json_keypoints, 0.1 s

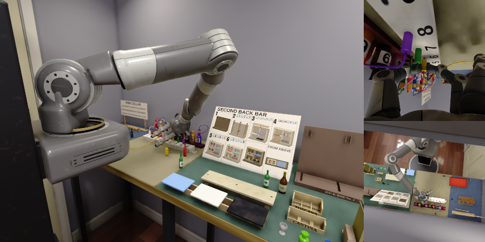R 634 222 911, 13 63 -77, -98 22 1, 6, tips 0 -17 157, 30 119 162, 0 13 159, -30 119 162. Base. Camera -106 -501 1275, 73 64 -25, 66 -75 1
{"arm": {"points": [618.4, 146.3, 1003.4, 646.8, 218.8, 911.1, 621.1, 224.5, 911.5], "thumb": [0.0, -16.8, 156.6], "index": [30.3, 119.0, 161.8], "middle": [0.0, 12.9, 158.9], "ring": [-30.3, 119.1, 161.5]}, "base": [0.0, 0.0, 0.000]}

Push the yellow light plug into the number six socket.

{"arm": {"points": [619.4, 146.6, 1003.3, 644.8, 219.7, 911.1, 625.2, 224.1, 911.3], "thumb": [0.0, -2.8, 148.6], "index": [30.3, 111.0, 167.8], "middle": [0.0, -10.1, 144.9], "ring": [-30.3, 111.1, 167.5]}}
